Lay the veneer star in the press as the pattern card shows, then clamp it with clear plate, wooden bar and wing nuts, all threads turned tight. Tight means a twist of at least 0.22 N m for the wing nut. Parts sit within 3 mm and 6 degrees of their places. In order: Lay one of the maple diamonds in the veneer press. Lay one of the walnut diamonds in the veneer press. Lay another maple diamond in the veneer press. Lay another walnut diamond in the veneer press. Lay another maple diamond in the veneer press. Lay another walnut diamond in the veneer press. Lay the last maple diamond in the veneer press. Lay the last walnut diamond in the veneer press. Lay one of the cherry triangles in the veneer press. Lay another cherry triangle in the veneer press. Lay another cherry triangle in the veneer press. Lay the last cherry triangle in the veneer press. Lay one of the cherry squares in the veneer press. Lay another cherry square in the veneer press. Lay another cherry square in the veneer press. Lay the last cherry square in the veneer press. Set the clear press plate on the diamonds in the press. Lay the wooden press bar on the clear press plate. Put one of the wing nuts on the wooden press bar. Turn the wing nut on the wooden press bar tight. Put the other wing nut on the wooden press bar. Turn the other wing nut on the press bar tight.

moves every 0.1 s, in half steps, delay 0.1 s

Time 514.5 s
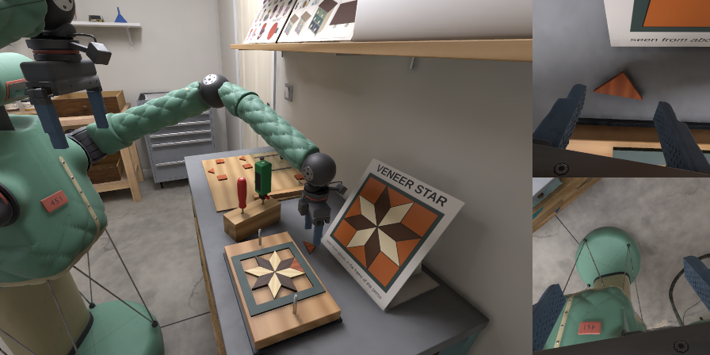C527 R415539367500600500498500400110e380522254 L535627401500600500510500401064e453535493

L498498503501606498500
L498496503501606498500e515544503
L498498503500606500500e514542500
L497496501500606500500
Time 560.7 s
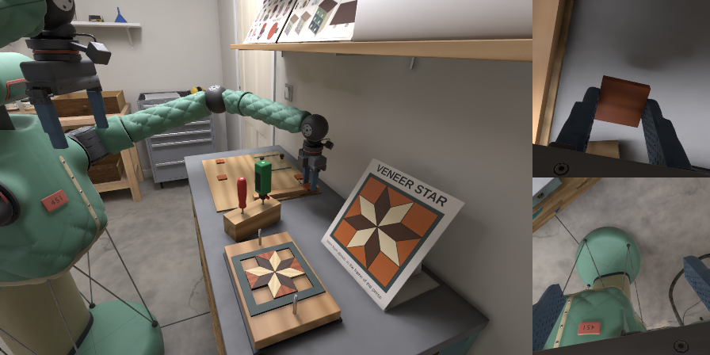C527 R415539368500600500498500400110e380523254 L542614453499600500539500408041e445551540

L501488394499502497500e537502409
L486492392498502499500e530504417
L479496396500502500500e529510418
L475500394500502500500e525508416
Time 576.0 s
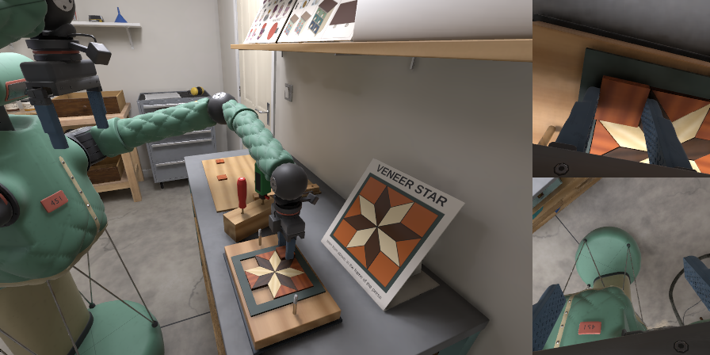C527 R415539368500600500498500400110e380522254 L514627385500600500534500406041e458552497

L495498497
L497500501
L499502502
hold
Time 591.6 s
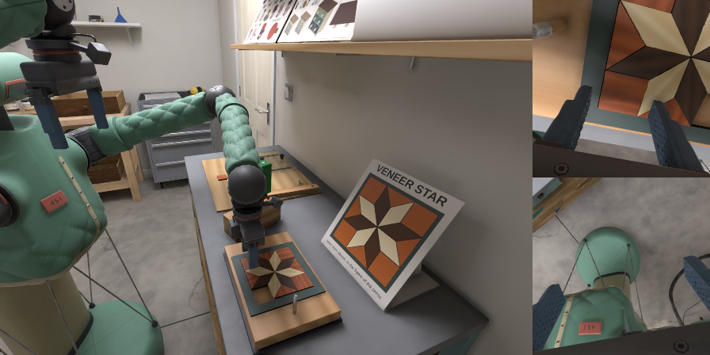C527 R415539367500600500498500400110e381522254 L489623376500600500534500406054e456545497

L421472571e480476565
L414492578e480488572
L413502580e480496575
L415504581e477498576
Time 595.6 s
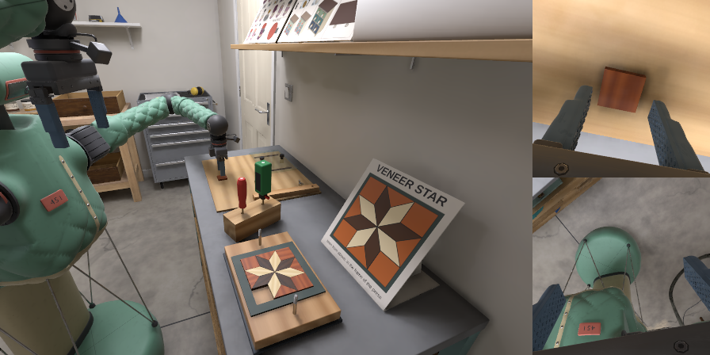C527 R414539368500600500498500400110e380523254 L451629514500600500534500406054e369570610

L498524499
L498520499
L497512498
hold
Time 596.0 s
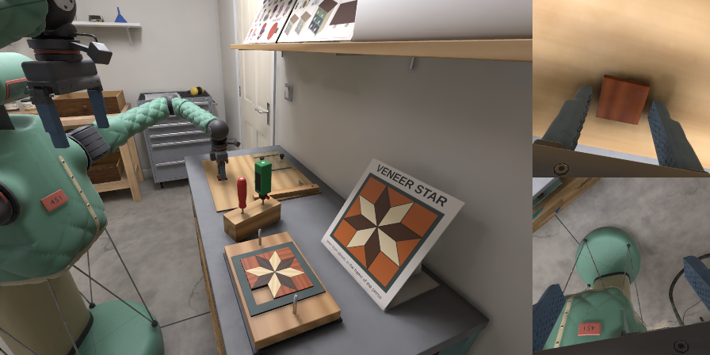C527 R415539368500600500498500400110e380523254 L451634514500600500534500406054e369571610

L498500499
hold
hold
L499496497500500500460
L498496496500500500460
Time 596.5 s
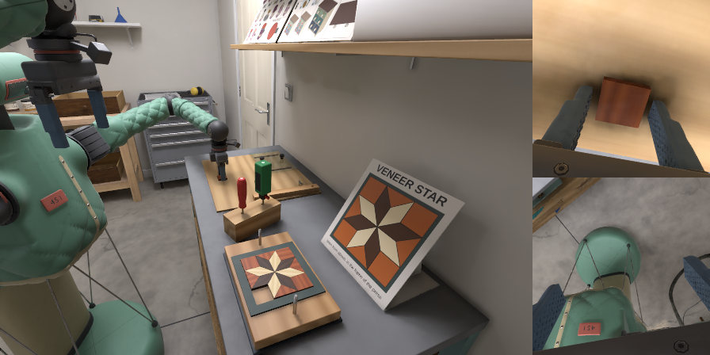C527 R415539368500600500498500400110e380523254 L451635514500600500534500406054e369571610

L497496498500500500460
L498496499501500498460
L498496499501500498490
L498496499500500500490
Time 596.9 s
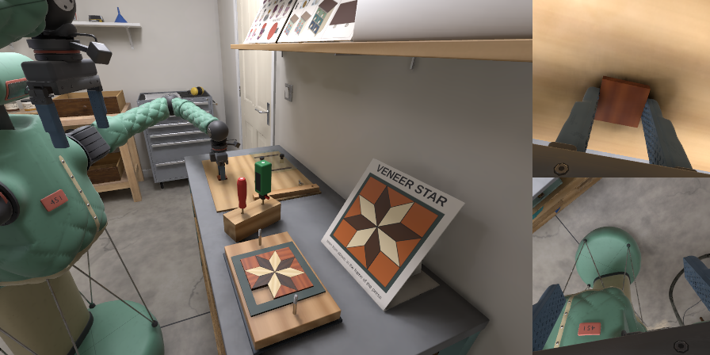C527 R415539368500600500498500400110e380523254 L451635514500600500534500406041e369571610

L498494499500500500490
L498480496
L497462493
L499440476e525468487
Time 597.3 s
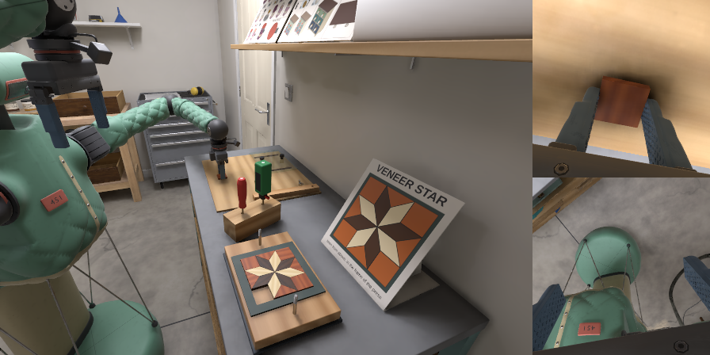C527 R415539368500600500498500400110e380523254 L451633514500600500534500406041e369571610

L498426451
L499432423
L501446406
L503458395e594444446
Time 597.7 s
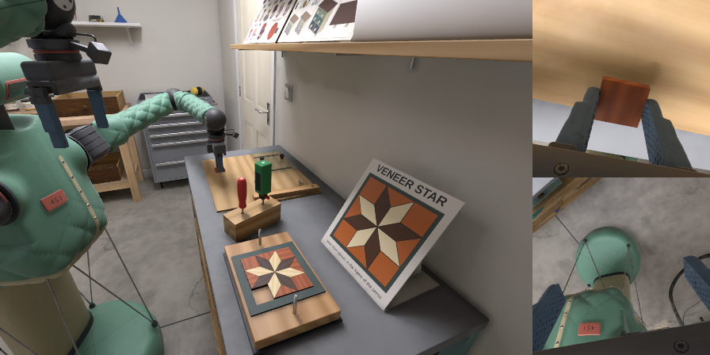C527 R414539368500600500497500400110e380523254 L451620502501600500534500406041e376564606

L503464392e593442441
L503466392e591444435
L504464391e591444428
L504466393
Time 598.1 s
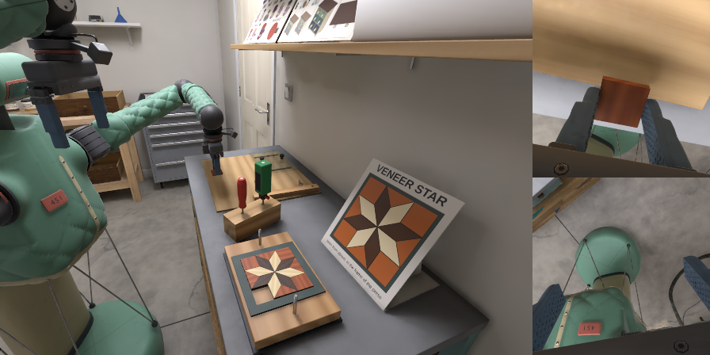C527 R415539368500600500498500400110e380523254 L452612480500600500534500406041e394551595

L507466393
L507466393e583456415
L510466395e577458414
L511466393e574458407
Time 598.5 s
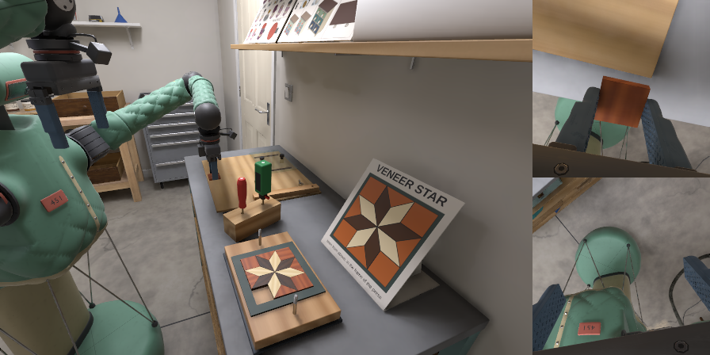C527 R415539368500600500498500400110e380523254 L454606457500600500534500406041e411541579

L515470398e569464404
L518470395e567468403
L521474397e563476402
L526482396e560482399
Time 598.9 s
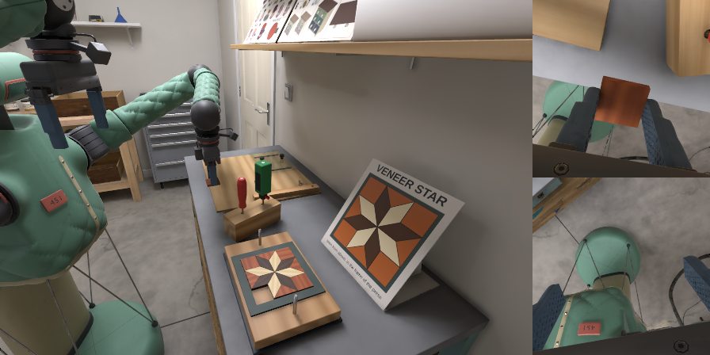C527 R415539368500600500498500400110e380523254 L458600435500600501534500406041e425531559

L533488397e559488397
L536494399e556496398
L538500401e554504397
L542510401e551510395
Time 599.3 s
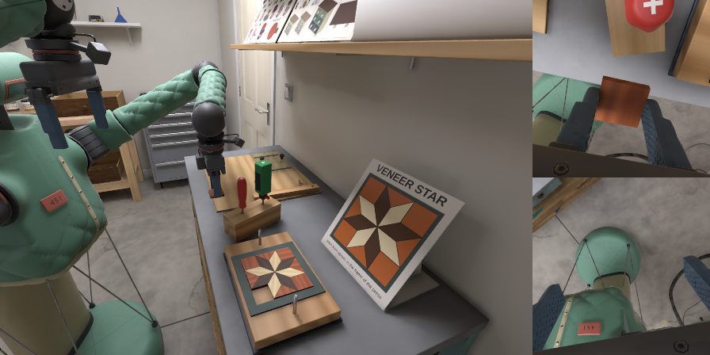C527 R415539367500600500497500400110e380523254 L465598413500600500534500406041e437527538

L544512405e546512394
L546516406e543518399
L545518408e541524398
L549522405e539530394
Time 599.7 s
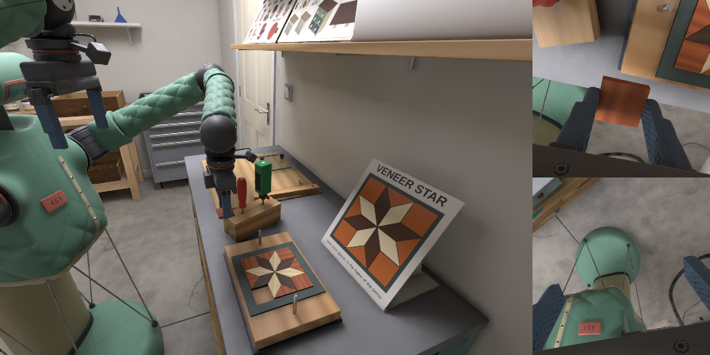C527 R415539367500600500497500400110e380522254 L475601392500600500534500406041e445528517

L551524409e533532397
L552528412e530536398
L552528415e527540399
L553532413e525544395
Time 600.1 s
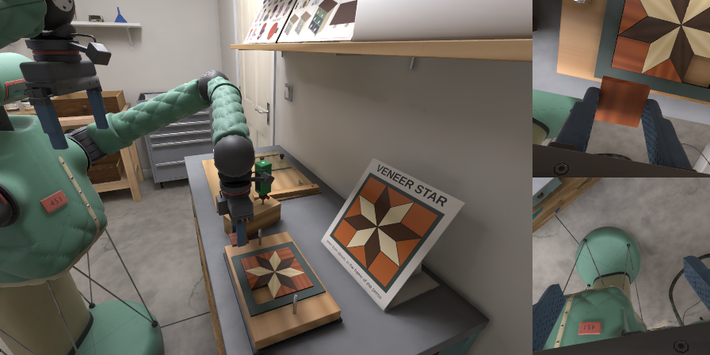C527 R415539367500600500497500400110e381522254 L485607372500600500534501406041e452533496

L552538415e520550394
L546546425e517554404
L539556435498500499500e516558413
L525550461
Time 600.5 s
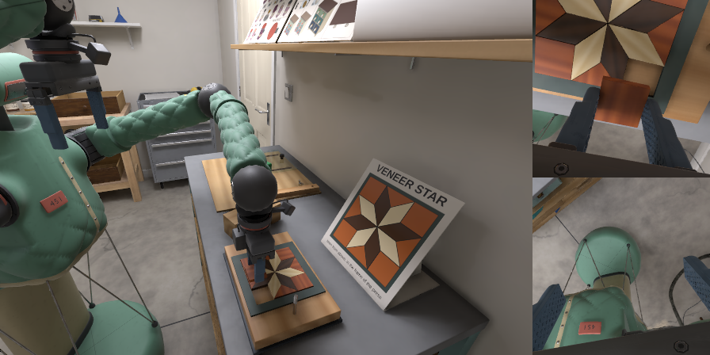C527 R415539367500600500498500400110e381522254 L497618353499600500534500406041e456543472

L512538484
L503520499
hold
L498496503
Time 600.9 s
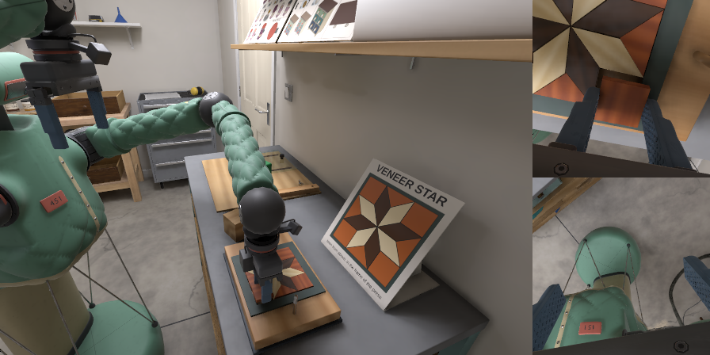C527 R415539368500600500498500400110e381522254 L499624351500600500534500406041e457547469

hold
L499498502
hold
L500498504
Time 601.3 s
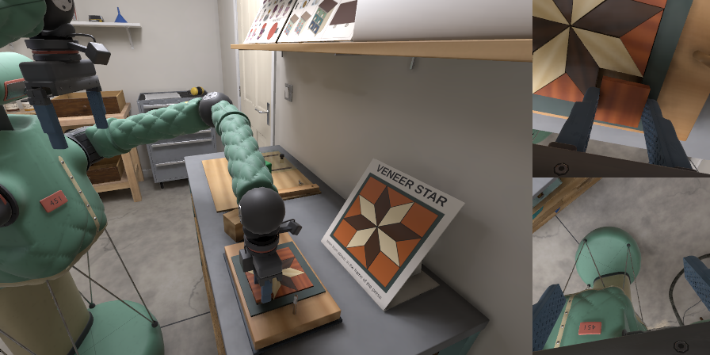C527 R414539367500600500497500400110e381522254 L499624350500600500534500406041e457547469

L498498506
hold
hold
hold
L496502502
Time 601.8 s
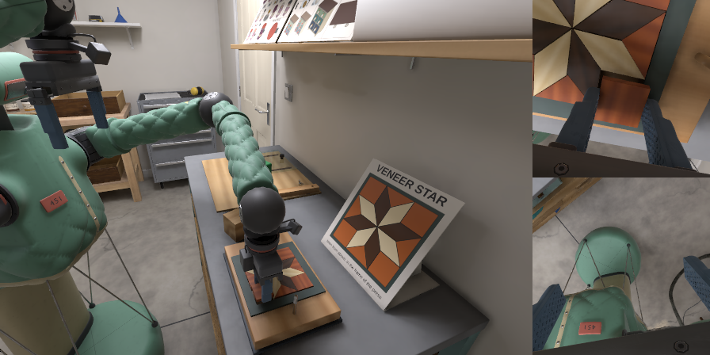C527 R415539368500600500498500400110e381522254 L499624351500600500534500406041e457547469

L498510503
L498512503
L498508503
L498502503
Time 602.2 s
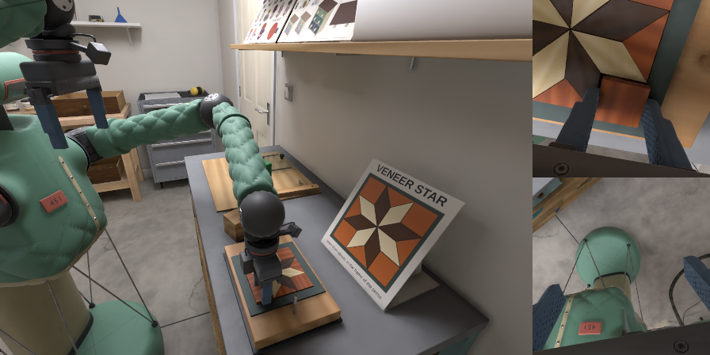C527 R415539368500600500498500400110e381522254 L499627351500600500534500406041e458548470

L498498506
L500498507
hold
hold
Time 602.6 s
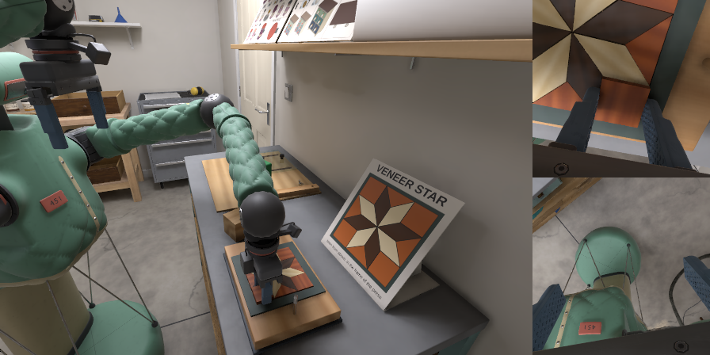C527 R414539368500600500498500400110e381522254 L499627352500600500534500406041e458549470

L499498502
hold
L498498503
hold
hold
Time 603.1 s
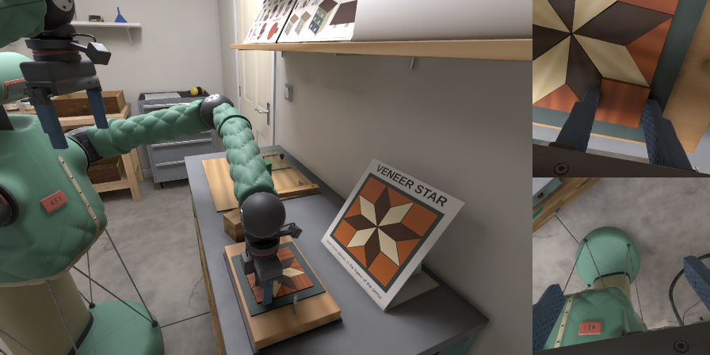C527 R415539367500600500498500400110e381522254 L499627352500600500534500406041e458549470

hold
hold
L497498501500500500510
L497498501500500500507
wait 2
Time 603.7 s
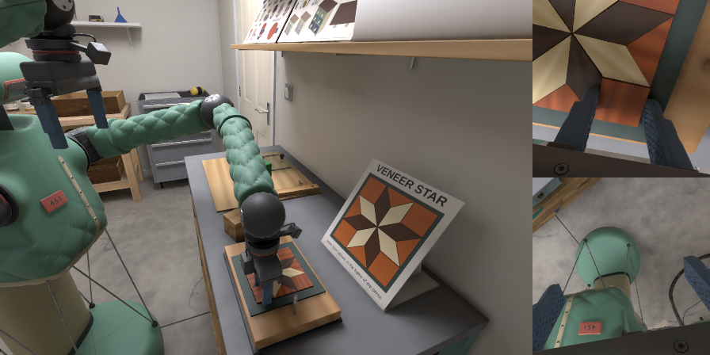C527 R414539368500600500498500400110e381522254 L499627352500600500534500406051e458549470

L498488503
L498472503e498494489
L504446512500504500500e495484497
L512424529500510500500e494478513
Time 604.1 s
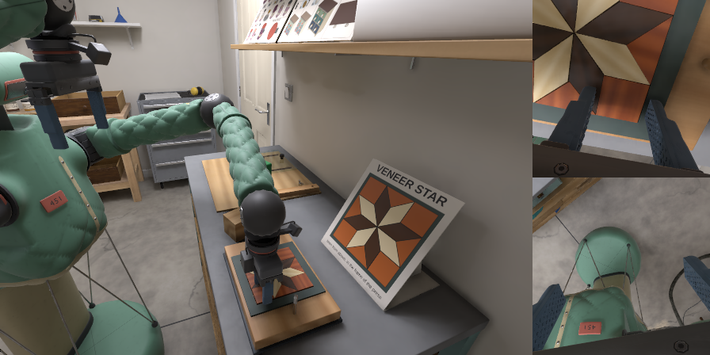C527 R415539368500600500498500400110e381522254 L499624352500600500534500406048e457546471

L524414551500516500500
L533426574500522500500
L542440586500524500500e499498557
L547456594500524500500e498500558
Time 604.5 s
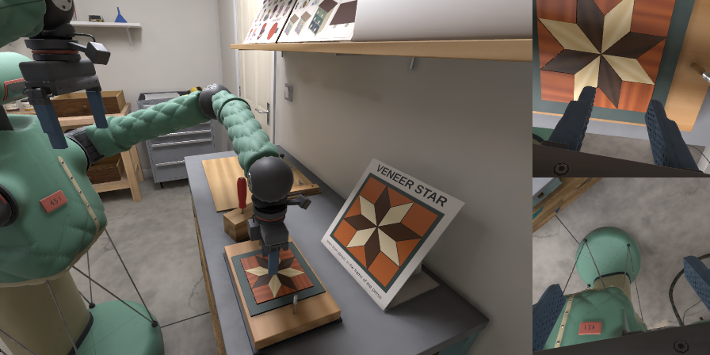C527 R414539368500600500498500400110e381522254 L504610361500600500523500403048e456541479

L548464600500524500500e500504559
L545470600500524500500e500510559
L543472599500524500500e499514557
L543472599500524500500e498514556
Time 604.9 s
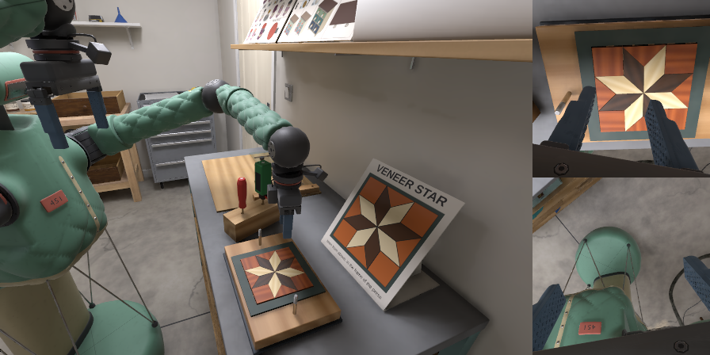C527 R415539368500600500497500400110e380522254 L514603381500600500506500400048e455540494

L542472601500524500500e496512554
L540476604501524498500e494512553
L536478606501524498500e493516555
L532480606500522500500e493516552
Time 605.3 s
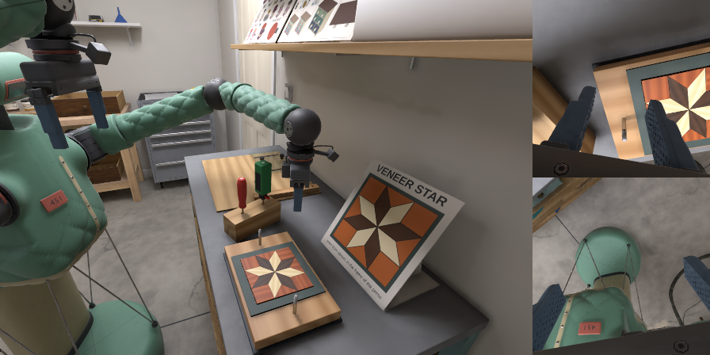C527 R415539368500600500498500400110e380522254 L523598403500600500488500401048e453541509

L531482608500522500500e492516554
L525488609502524501500e489518555
L518492613500524500500e484516561
L508500614500524500500
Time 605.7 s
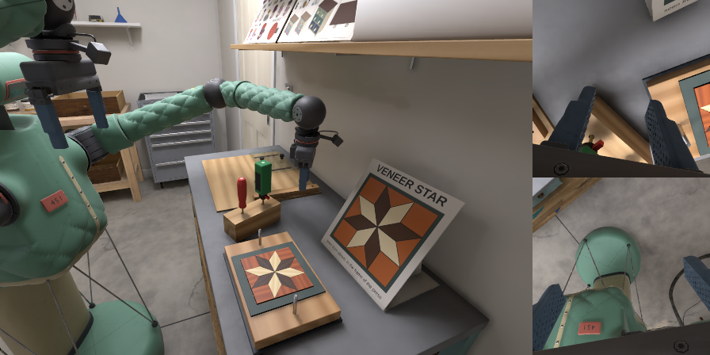C527 R415539368500600500498500400110e380522254 L530594425500600500471500404048e449542523

L495508611501524498500
L484518611501524498500e472524577
L473522609500522500500
L467520607502524501500
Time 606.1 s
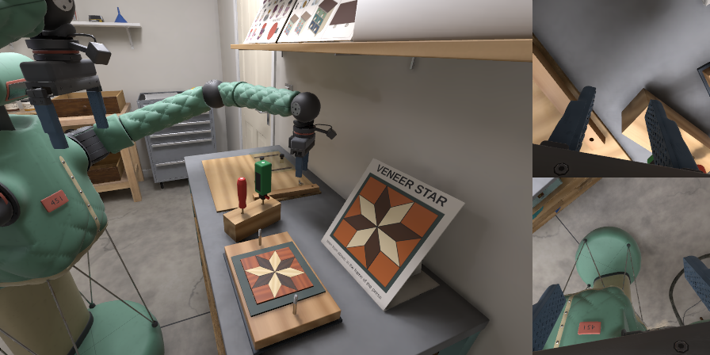C527 R415539368500600500498500400110e380523254 L530597448501600500455500411048e443545541

L464520608502524501500e463530576
L465518606500524500500e458524573
L466516609500524500500e452524574
L464516608500524500500e453528570
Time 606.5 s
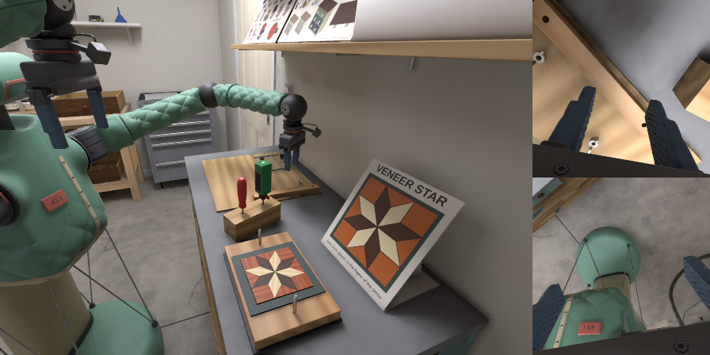C527 R415539368500600500498500400110e380523254 L524601470501600500440500420048e433550560

L463514607500524500500e450526567
L461514608501524503500e450528563
L463512607501524503500e448526559
L464514605500524500500e447528556
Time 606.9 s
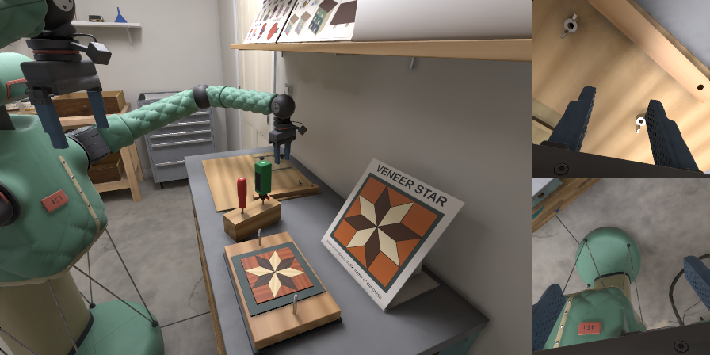C527 R414539368500600500498500400110e380523254 L516605493500600500427500432048e420555576

L463512607500524500500e443528556
L461512606500524500500e443528551
L461512606500524500500e440526549
L462512604502522501500e444524543
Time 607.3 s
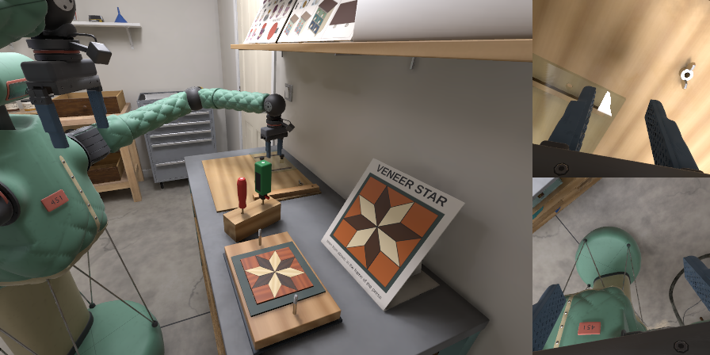C527 R414539368500600500498500400110e380523254 L508609518500600499415500448048e402561592

L463512607502524501500e439528544
L463514602500524500500e442526539
L461522601500520500500e441526536
L464528593501514498500e447528530
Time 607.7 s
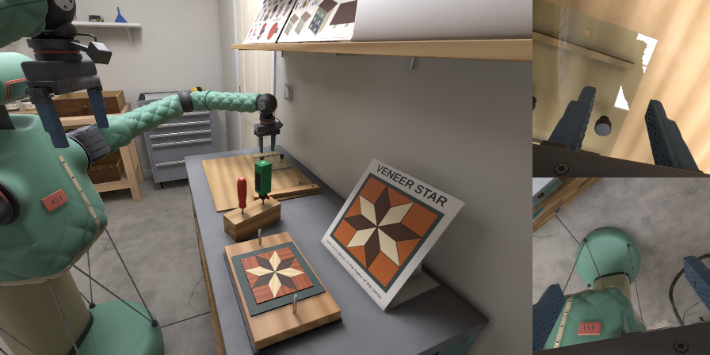C527 R415539368500600500498500400110e380523254 L501612538500600499408500461048e391565600

L472534573503508499500e460524522
L482534543
L493524515
L497510505500500500500
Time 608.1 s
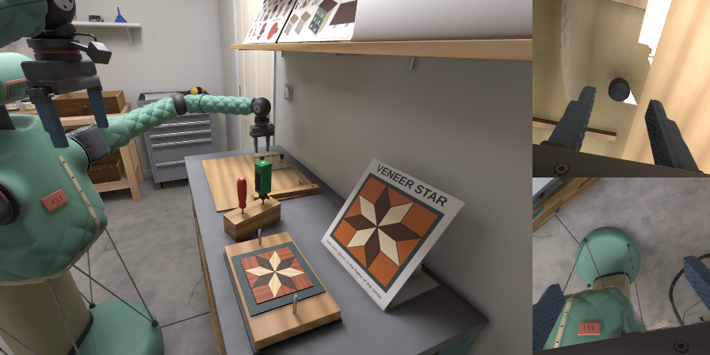C527 R414539368500600500497500400110e380523254 L496619553500600500405500468048e381570605

L498500499
hold
hold
hold
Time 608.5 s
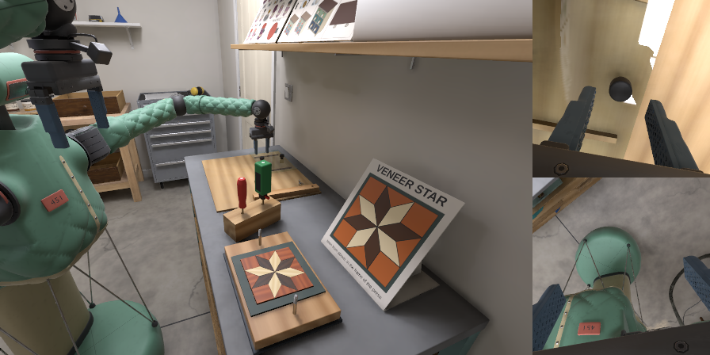C527 R415539368500600500498500400110e380523254 L496621554500600500405500468048e380571606

hold
L499494494
hold
hold
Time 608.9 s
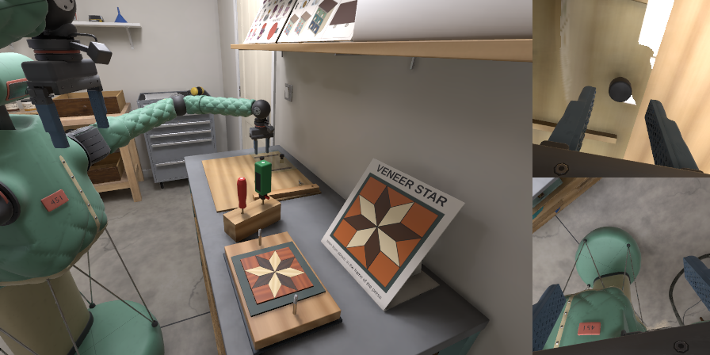C527 R415539368500600500498500400110e380523254 L496621554500600500405500468048e380571606

L497496498
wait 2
L498504499
L499516497
L500530500
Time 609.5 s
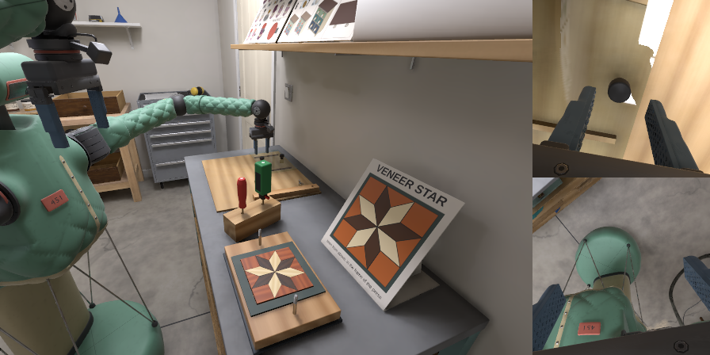C527 R414539368500600500498500400110e380523254 L496621553500600500405500468048e380571606

L500536500
L498534499
L498528496
L497516498
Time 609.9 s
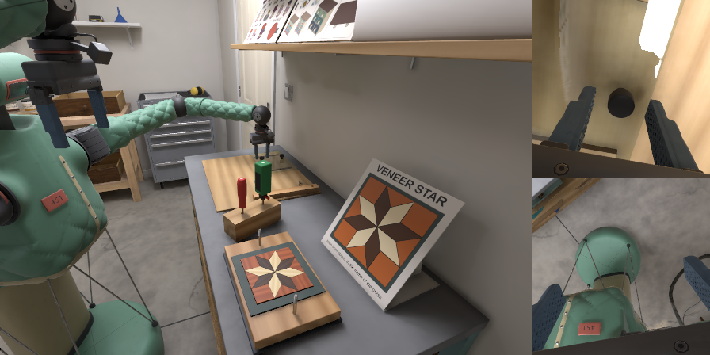C527 R415539368500600500498500400110e380523254 L496629554500600500405500468048e380573606

hold
hold
L498496499500500500460
L498496499500500500460
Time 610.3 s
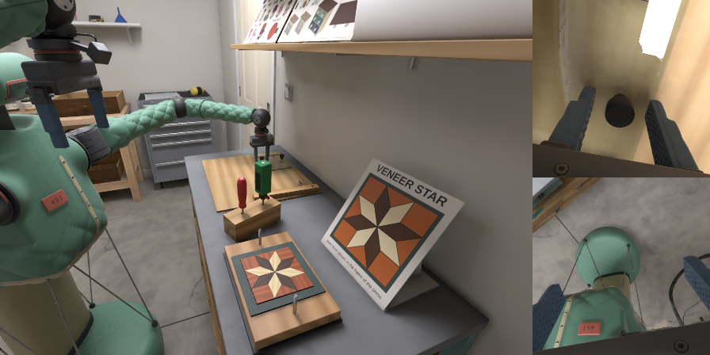C527 R414539368500600500498500400110e380523254 L496631553500600500405500468048e380574606

L499496497500500500460
L499496497500500500473
hold
L498488499
L498476499
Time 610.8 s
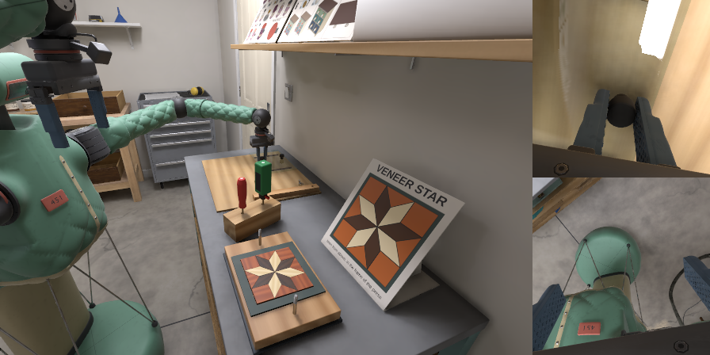C527 R414539368500600500498500400110e380523254 L496631554500600500405500468023e380574606

L495454492e508484495
L494434484e512480493
L487416468e513474491
L481414452
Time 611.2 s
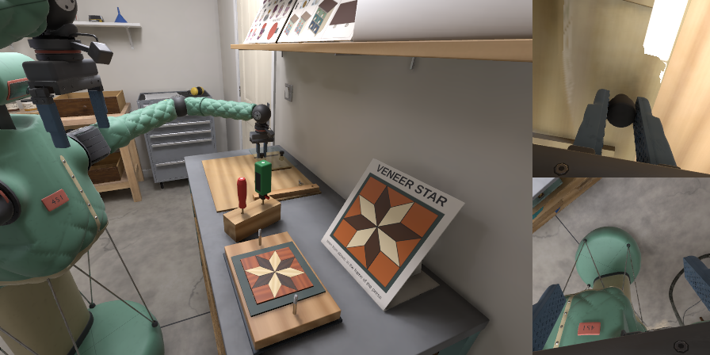C527 R415539368500600500498500400110e380523253 L496624552499600499405499468023e381571606

L477418440
L475428432501500498500
L473432428
L471432422e528470482
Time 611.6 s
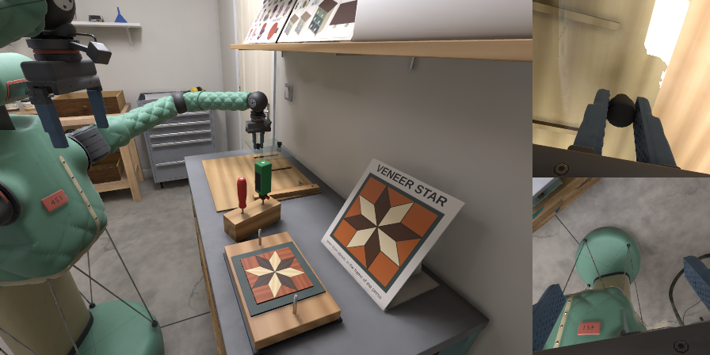C527 R415539368500600500498500400110e380523254 L491607539500600500405500467023e383566604

L471436422e529468481
L473440421e533470478
L474440419e537472476
L475440420e538472474
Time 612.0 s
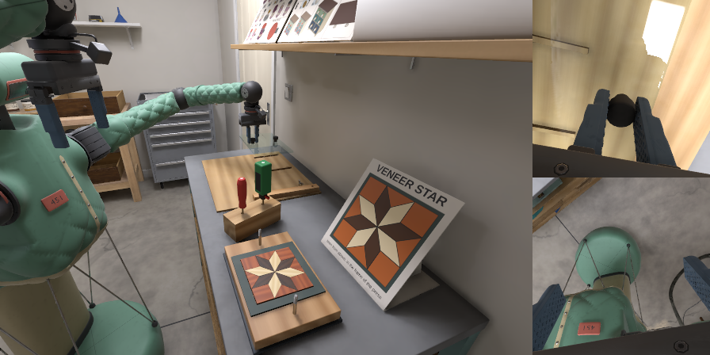C527 R414539368500600500498500400110e380523254 L485596525500600500405500467023e387561601

L476442416e540466471
L476446416e542466468
L479446415e544464464
L481446412e548462459
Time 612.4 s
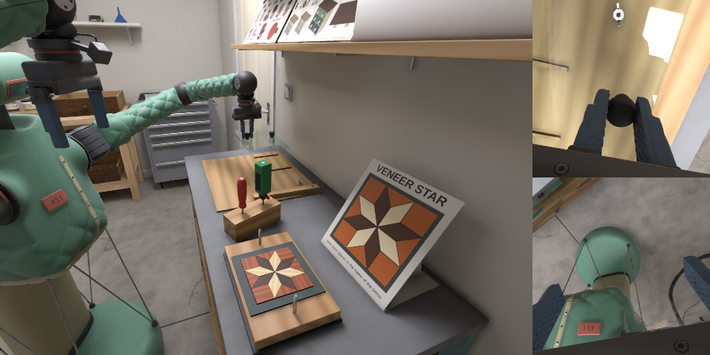C527 R415539368500600500498500400110e380523254 L481586508500600500405499467023e393554596

L483448411e550460456
L486452410e552462452
L488454407501498498500e555462447
L492458409e553460444
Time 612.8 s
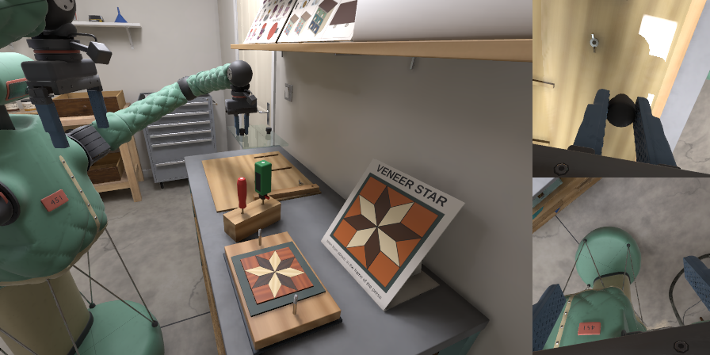C527 R415539368500600500498500400110e380523254 L477575488500600500405500467023e405544585

L496462407e555464440
L497466405e555466436
L500470403e556466431
L504474405e554468430
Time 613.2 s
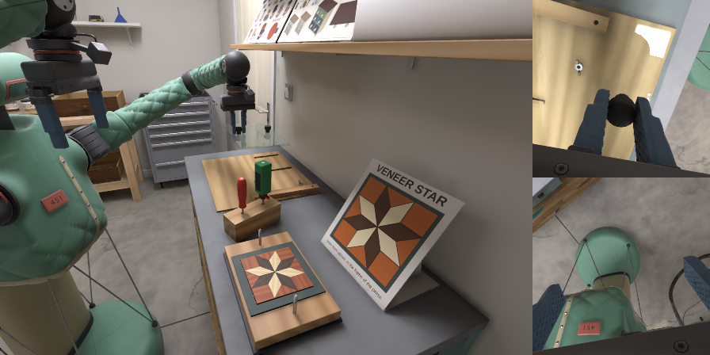C527 R415539368500600500498500400110e380523254 L477569470499600500406499466023e413538576

L509480404e557472425
L514486404e557476422
L516488405e555480419
L518488402e552480415
